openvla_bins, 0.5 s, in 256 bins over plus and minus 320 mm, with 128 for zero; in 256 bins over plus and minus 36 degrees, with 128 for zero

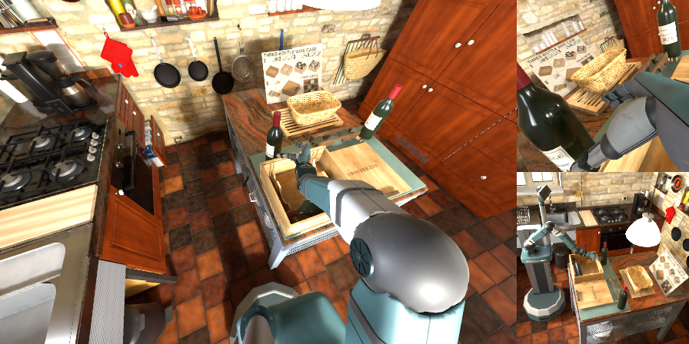R 129 -96 737, -58 -33 75, 77 -52 37, 96, tips 15 -9 124, 21 103 125, 4 103 125. Base. Head 75 55. Camera 1641, 0 -57 -82

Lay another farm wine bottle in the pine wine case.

125 128 132 129 126 126 255 128 128 128 128 128 128 128 128 128 128 128 128 128 128
